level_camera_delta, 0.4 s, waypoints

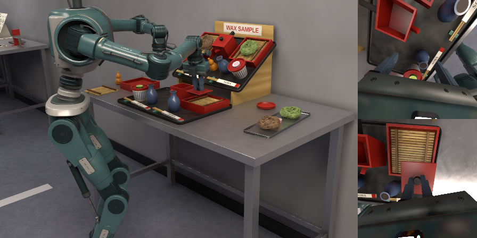R 72 485 1795, 10 98 18, 85 1 -52, 18. L -107 463 1954, -3 100 2, -61 0 -80, 96. Base. Camera 606, -1 33 94, 100 3 0

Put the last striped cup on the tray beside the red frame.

R448488628500504500494 L471502646499483500500 B500500500
